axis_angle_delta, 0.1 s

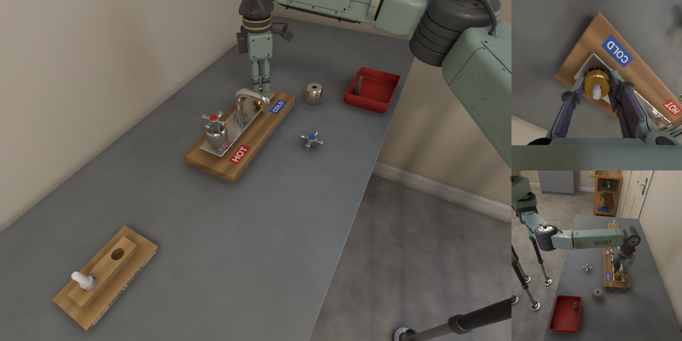R 826 -216 839, 0 0 -100, -74 67 0, 39. Base. Camera 445 286 1243, 40 -50 -77, -80 -60 -3

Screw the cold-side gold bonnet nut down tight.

position: 0.0 -0.1 0.1; rotation: 0.00 0.00 1.00 1.8; gripper: 4.9
base: 0.0 0.0 0.0
